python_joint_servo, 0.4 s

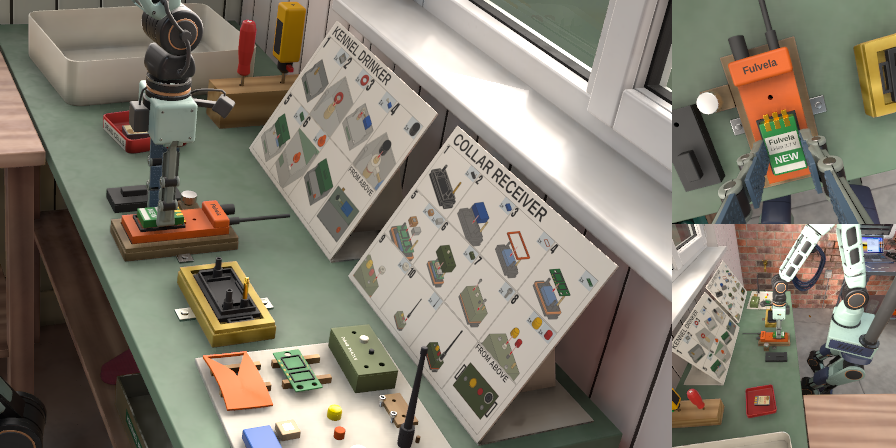R joints -8 18 15 131 -9 32 10, 358 129 888, 0 0 -100, 34 -94 0, 37. Torso joints 341. Base. Camera 415 -1330 1697, 12 87 -49, 99 -7 13
arm.servo_j([-0.143, 0.317, 0.256, 2.287, -0.151, 0.552, 0.170])
arm.gripper.move(0.037)
torso.move(0.341)
base.move(0.000, 0.000, 0.000)

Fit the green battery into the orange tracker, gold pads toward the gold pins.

arm.servo_j([-0.132, 0.287, 0.266, 2.284, -0.133, 0.582, 0.153])
arm.gripper.move(0.027)
